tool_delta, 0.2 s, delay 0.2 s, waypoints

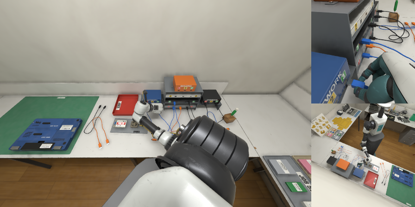R 17 647 546, 2 79 62, 100 -1 -3, 3, tips 17 34 124, 16 59 126, 7 45 62, -10 43 56, -22 42 51. Base. Head -50 48. Camera 748, 0 75 67, 100 0 0

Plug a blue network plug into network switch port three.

R505500504499504498497t501510497i502489496m500500500r500500500l500500500 B500500500 E501500
